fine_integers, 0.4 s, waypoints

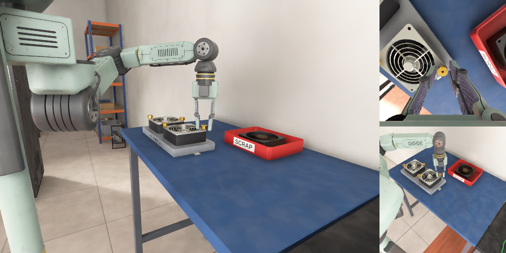R 628 -64 89, -1 0 -100, 61 -79 0, 29. Base. Camera 95 -542 255, 68 70 -24, 72 -69 1
62820,-6359,8925,29733,10098,-116,2924,0,0,0

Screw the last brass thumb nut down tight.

62836,-6339,8908,23035,21316,-78,1329,-3,17,-1
